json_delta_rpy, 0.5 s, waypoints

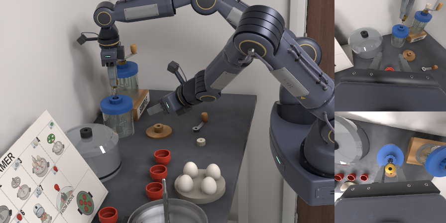R 652 -282 204, 0 0 -100, -4 -100 0, 29. L 511 -71 202, 63 -57 -53, -67 -74 0, 46. Base. Camera 479 1388 951, 0 -89 -47, -100 3 -7

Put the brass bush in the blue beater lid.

{"right": {"position": {"x": 0.1, "y": -0.4, "z": -12.8}, "rotation": {"roll": 0.4, "pitch": -0.2, "yaw": -0.5}, "grip": 0.00}, "left": {"position": {"x": 0.3, "y": -0.5, "z": -0.4}, "rotation": {"roll": 0.0, "pitch": -0.1, "yaw": 0.5}}, "base": {"forward": 0.2, "left": -0.2, "turn_left": 0.0}}
